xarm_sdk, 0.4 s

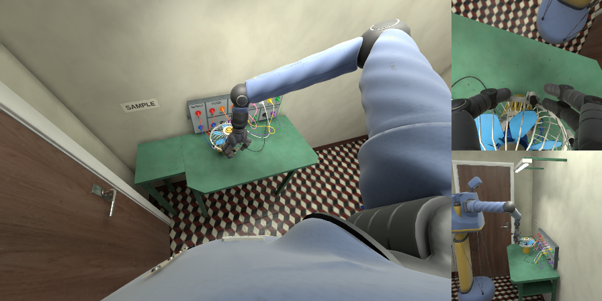R 625 -194 152, 0 0 -100, -29 96 0, 56, tips 0 -40 164, 15 38 166, -15 39 166. Base. Head -12 53. Camera 129 -23 854, 59 -13 -80, -22 -98 0
arm.set_servo_cartesian([625.5, -194.4, 152.4, 179.8, 0.0, -163.3])
arm.set_gripper_position(313)
arm.move_thumb(0.0, -39.8, 164.4)
arm.move_index(15.2, 38.4, 166.1)
arm.move_middle(-15.2, 39.3, 165.8)
base.move(0.0, 0.0, 0.0)
head.move(-12.5, 52.6)

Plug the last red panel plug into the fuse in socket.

arm.set_servo_cartesian([633.3, -192.8, 151.8, 179.8, 0.1, -163.2])
arm.set_gripper_position(308)
arm.move_thumb(0.0, -39.3, 164.5)
arm.move_index(15.2, 39.3, 166.1)
arm.move_middle(-15.2, 37.2, 165.7)
